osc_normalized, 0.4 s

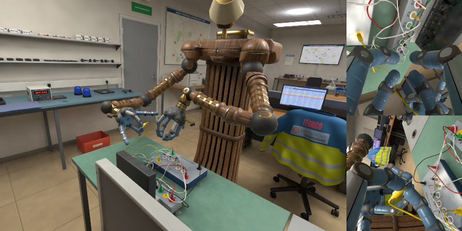R 667 -66 297, -21 95 -21, -40 -28 -87, 4, tips 0 -11 162, 121 0 175, -1 12 162, -123 0 175. L 581 4 243, 55 -14 -82, 42 90 12, 31, tips 0 26 178, 25 0 177, 0 -24 177, -24 0 176. Base. Camera 1219 665 661, -70 -65 -30, -69 72 5

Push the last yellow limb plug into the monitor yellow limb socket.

[0.003, 0.290, -0.110, 0.000, 0.000, 0.000, 1.00, 0.000, 0.000, 0.000, 0.000, 0.000, 0.000, 0.000, 0.000, 0.000, 0.000, 0.000, 0.000, 0.034, 0.083, 0.131, -0.066, -0.421, -0.134, 0.62, 0.000, 0.000, 0.000, 0.000, 0.000, 0.000, 0.000, 0.000, 0.000, 0.000, 0.000, 0.000, 0.000, 0.000, 0.000]
